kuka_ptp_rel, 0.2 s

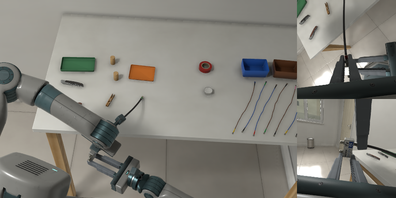R joints 7 56 -46 134 -137 6 -2, 439 -81 100, 49 87 -8, 87 -50 -1, 24. L joints 102 -6 -101 114 80 -94 -93, 465 -101 155, 39 16 -91, -47 -82 -34, 12. Torso joints 702. Camera -272 -227 1383, 61 -4 -79, -2 -100 4

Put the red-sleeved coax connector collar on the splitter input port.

R: PTP_REL {A1 -0.08, A2 0.06, A3 0.02, A4 0.03, A5 0.00, A6 -0.11, A7 -0.02}
R: GRIP(0.1)
L: PTP_REL {A1 -4.00, A2 8.53, A3 4.09, A4 2.97, A5 -1.01, A6 7.93, A7 -2.58}
L: GRIP(0.0)
